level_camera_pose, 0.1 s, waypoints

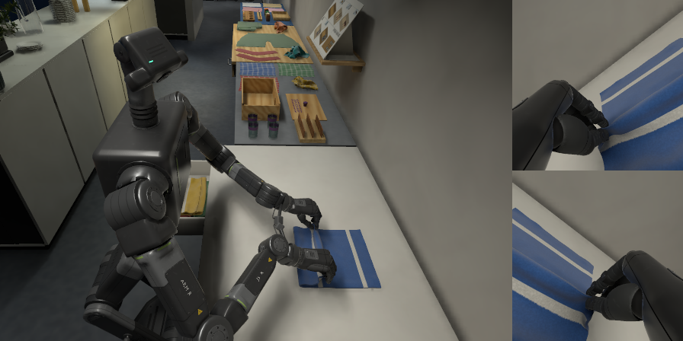R 258 872 620, 42 91 1, 90 -42 4, 0, tips 17 42 126, 22 56 127, 2 49 125, -13 47 122, -28 49 110. L 249 874 818, 42 91 2, -91 42 -3, 0, tips 15 -39 125, 21 -54 127, 2 -50 126, -13 -47 122, -27 -49 109. Base. Camera 1731, 3 61 79, 100 -4 0
R564718405542591501590458504000t500500500i500500500m500500500r500500500l500500500 L562719454542591502409542497000t500500500i500500500m500500500r500500500l500500500 B500500500

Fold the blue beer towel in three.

R564718405541591501591459504001t502532484i497480491m502495496r500503501l500503501 L562719454541591502409541497000t504469485i498519491m503507495r500497501l499497501
